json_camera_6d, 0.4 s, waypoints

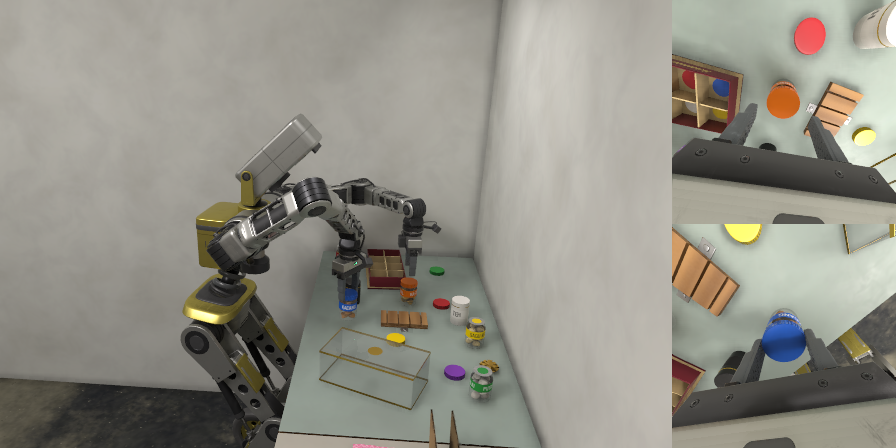R 38 212 1763, -2 94 35, -63 26 -73, 55. L 250 145 1916, -2 94 35, 4 35 -94, 72. Base. Camera 938, 2 -94 -35
{"right": {"position": [0.038, 0.212, 1.763], "rotation": [0.778, 0.233, -0.583, -0.628, 0.260, -0.734], "gripper": 0.055}, "left": {"position": [0.250, 0.145, 1.916], "rotation": [0.999, 0.003, 0.043, 0.039, 0.351, -0.935], "gripper": 0.072}, "base": [0.000, 0.000, 0.000]}

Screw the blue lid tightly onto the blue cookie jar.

{"right": {"position": [0.075, 0.221, 1.727], "rotation": [0.988, -0.037, 0.149, 0.153, 0.349, -0.925], "gripper": 0.045}, "left": {"position": [0.250, 0.146, 1.916], "rotation": [0.999, 0.003, 0.043, 0.039, 0.352, -0.935], "gripper": 0.072}, "base": [0.000, 0.000, 0.000]}
